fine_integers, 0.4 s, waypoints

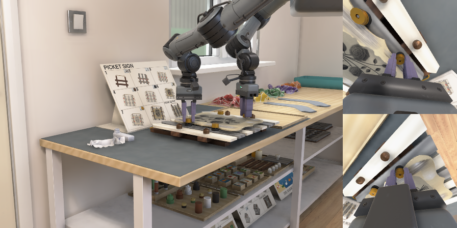R 229 -240 71, 0 0 -100, -55 83 0, 24. L 435 -89 71, 0 0 -100, 97 25 0, 22. Base. Camera 165 1299 354, 23 -95 -19, -97 -24 0
22901,-24008,7101,9077,-30069,-35,2393,43502,-8884,7101,-19253,-24815,17,2237,0,0,0

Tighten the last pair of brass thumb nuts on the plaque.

22801,-24032,7001,-5877,-30881,-21,1216,43521,-8984,7005,-28478,-13268,-43,1174,-1,-3,0
